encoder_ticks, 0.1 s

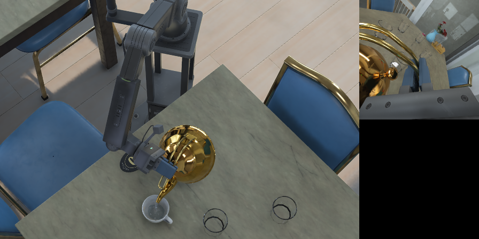R joints 7 51 85 98 77 -7, 538 115 975, 37 93 -6, 60 -19 77, 6. Camera 1130 232 2674, -41 -7 -91, -21 98 2
2132,2626,3018,3162,2929,1966,6

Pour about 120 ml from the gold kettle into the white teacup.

2133,2623,3018,3161,2930,1983,0
